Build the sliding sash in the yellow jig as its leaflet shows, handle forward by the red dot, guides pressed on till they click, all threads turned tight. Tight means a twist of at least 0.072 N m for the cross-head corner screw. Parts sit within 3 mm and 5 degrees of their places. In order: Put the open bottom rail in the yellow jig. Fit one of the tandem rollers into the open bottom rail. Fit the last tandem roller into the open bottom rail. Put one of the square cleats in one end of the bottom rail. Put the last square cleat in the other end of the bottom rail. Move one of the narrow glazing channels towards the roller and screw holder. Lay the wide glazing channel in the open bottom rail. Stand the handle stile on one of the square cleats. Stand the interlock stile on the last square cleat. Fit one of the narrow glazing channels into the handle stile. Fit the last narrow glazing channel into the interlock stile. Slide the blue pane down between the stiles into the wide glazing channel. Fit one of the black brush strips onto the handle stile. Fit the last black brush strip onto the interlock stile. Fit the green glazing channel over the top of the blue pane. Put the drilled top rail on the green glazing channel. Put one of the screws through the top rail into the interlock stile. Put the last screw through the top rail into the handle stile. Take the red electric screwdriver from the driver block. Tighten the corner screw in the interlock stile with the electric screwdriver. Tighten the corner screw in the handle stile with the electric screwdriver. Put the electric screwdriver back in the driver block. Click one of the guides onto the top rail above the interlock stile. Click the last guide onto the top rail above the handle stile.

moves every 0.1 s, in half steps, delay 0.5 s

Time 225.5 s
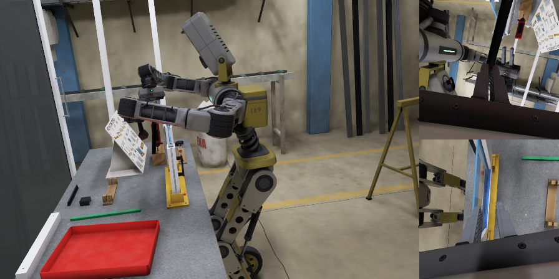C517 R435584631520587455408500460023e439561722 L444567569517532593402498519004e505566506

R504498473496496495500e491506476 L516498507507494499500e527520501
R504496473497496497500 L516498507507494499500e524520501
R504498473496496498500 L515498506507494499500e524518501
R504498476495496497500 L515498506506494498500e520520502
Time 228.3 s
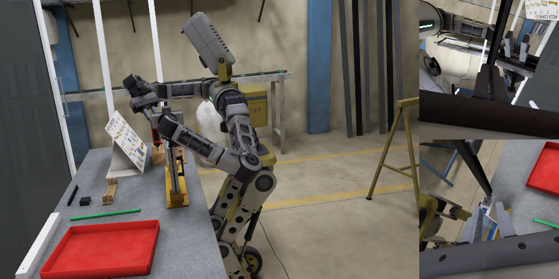C517 R440581592548570446421507439023e431567688 L453569579487500599401500487004e521607516

L500548500
L499566498e522528521
L500574500e525526521
L500578500e523526522
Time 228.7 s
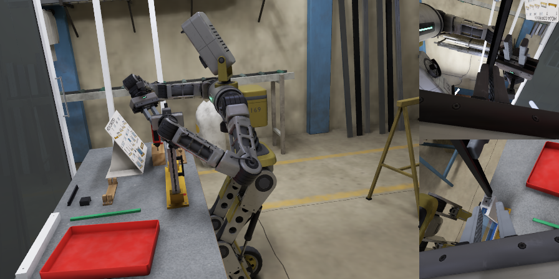C517 R440581592548570446421507439023e431566688 L453570579487500599401500487004e521608516

L500576500e522526523
L500576500e519524523
L500578500e518520522
L500576500e515518521
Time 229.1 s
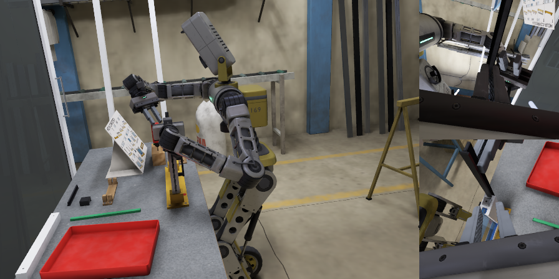C517 R440581592548570446421507439023e431567688 L453583579487500599401500487004e525613521

L500572500e511518520
R500502500 L500560500e507514515
L500544500e505510509
L500532500e504506507
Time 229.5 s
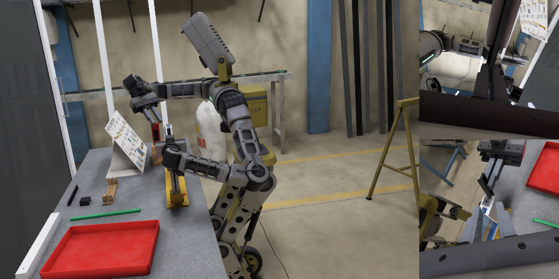C517 R440581592548570446421507439023e431567688 L453600579487500599401500487004e530619526

L500524500e502504506
L500512500
hold
hold
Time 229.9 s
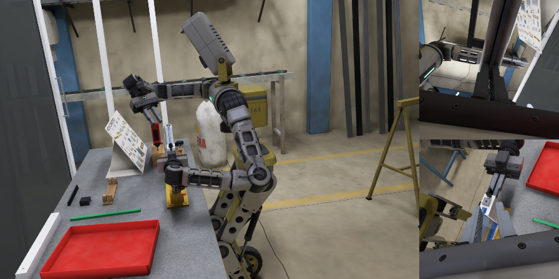C517 R440581592548570446421507439023e431567688 L453612579487500599401500487004e531622529

hold
L500500500500500500520
hold
hold
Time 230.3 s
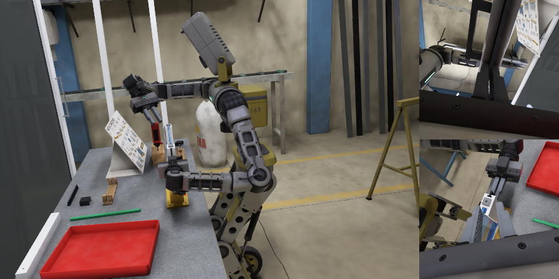C517 R440581592548570446421507439023e431567688 L453616579487500599401500487004e532623530

hold
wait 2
R496502527505506503500 L502490475
R491504559509510508500 L501484450499498498500
R487506585511514514500 L481486448490490498500
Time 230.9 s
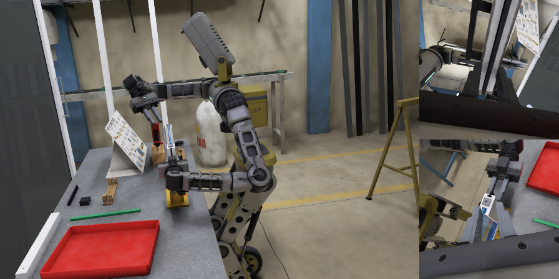C517 R440581592548570446421507439023e431567688 L453616579487500599401500487024e532623530

R483508602516516516500 L459494456480482498500
R484508609516518516500 L446500466475476498500
R484508609516518516500 L441504476473474496500e488474473
R482508611517518517500 L438506481473474496500e486472473
R482508611518518516500 L437506480473474496500
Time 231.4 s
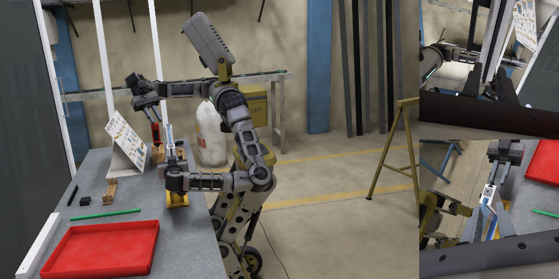C517 R439582603540575447417506445023e432565699 L452614571484503599401501484024e531620527

R483508612517518514500 L438508478473472496500
R482506611517518514500 L440506477472472494500
R483506612517518514500e555488574 L440506477472474494500
R483508612519518513500 L443506477474474493500
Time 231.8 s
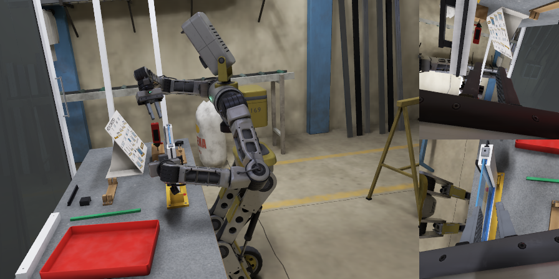C517 R435584627522585452409500458023e438562720 L439614565467523592406498466024e528614522

R483508612520518512500 L452504480479478494500
R483506612520518512500 L463502484484482493500
R485504614522518511500 L471500480482480491500
R486506612523518509500 L478492477480476488500
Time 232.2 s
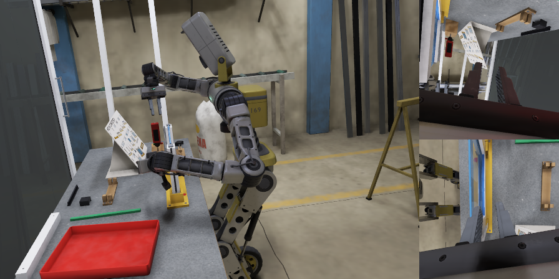C517 R432585651506592461405494471023e449560737 L426616560451542577414493449024e523608517

R486506612523518509500 L496478473479474487500
R485506614522518508500 L513468469479474484500
R486504615520518509500 L523464465479474481500
R486506615520518509500 L526460466479474481500
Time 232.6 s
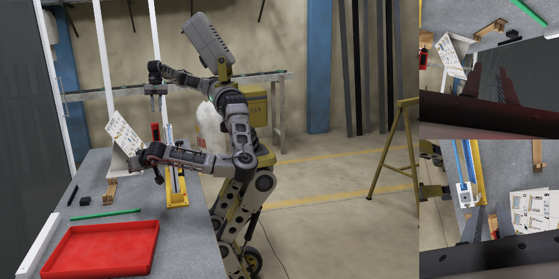C517 R428587676493597475402489483023e462561750 L417616556443555561422489438024e518601513

R487506610522518508500 L527460467481474480500
R487504604522516508500 L529460466482474481500
R489502581516512507500 L529460463483474480500
R493502558512510505500 L530460465484474477500
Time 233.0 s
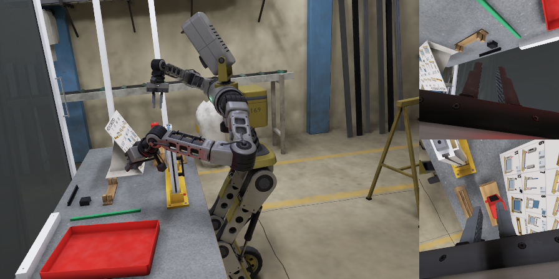C517 R425588701484598492401484494023e474563757 L418610549441570540434487426024e518588508

R496500529 L530460467485474476500
R498500510 L530462467485474476500
L526464466485474476500
L522468464487474475500e442494509
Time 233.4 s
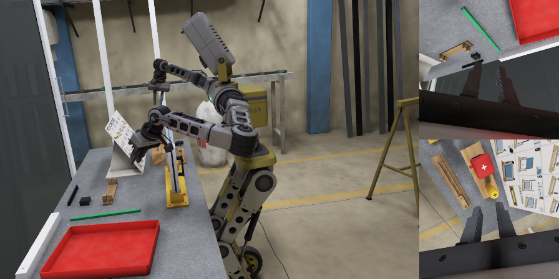C517 R423589723479597508402478503023e484565761 L424601542446582518448484416024e517578506

L507478461488474473500e447484508
L494488458491476476500e451480509
L488498466492482481500e468474505
L488502473494488487500e481470502
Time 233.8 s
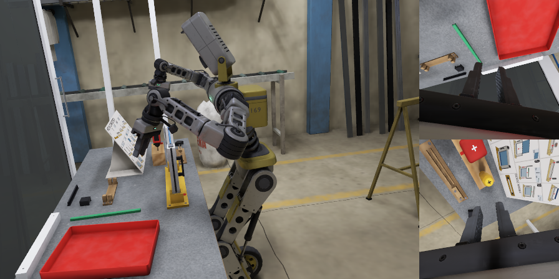C517 R422589727478597511403477505023e486565762 L431592534460591498463482409024e507580507

L493500485498494494500e493482501
L499500496499498498500
hold
hold
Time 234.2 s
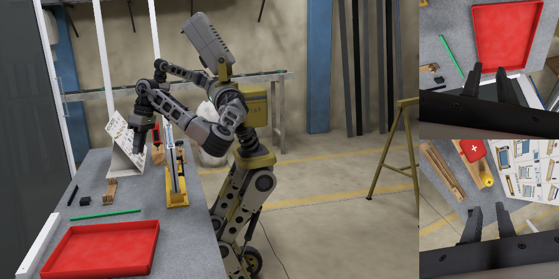C517 R422589727478597511403477505023e486565762 L431589526478596486476480405024e498576508

hold
B500500504
B500500512
B500500522
